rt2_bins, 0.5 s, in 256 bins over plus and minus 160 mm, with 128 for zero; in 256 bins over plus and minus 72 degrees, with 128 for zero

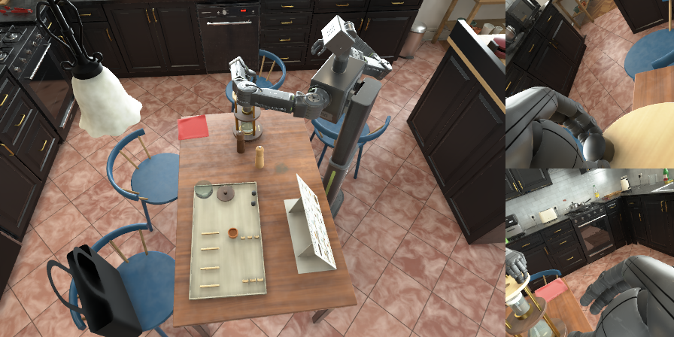R 301 -342 448, 8 86 -50, 100 -9 0, 27, tips 13 20 105, 18 59 106, 3 59 106, -11 60 102, -23 61 92. L 536 14 348, 1 1 -100, 16 99 2, 20, tips 12 -23 104, 20 -55 106, 6 -54 105, -8 -35 51, -18 -34 46. Base. Camera -268 1220 1516, 32 -49 -81, -84 -55 0

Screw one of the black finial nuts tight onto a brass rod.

0 128 128 128 128 128 128 169 128 128 128 128 128 128 128 128 128 128 128 128 128 128 128 128 127 129 127 128 110 246 130 119 125 127 133 126 128 133 126 128 128 127 129 128 127 128 128 128
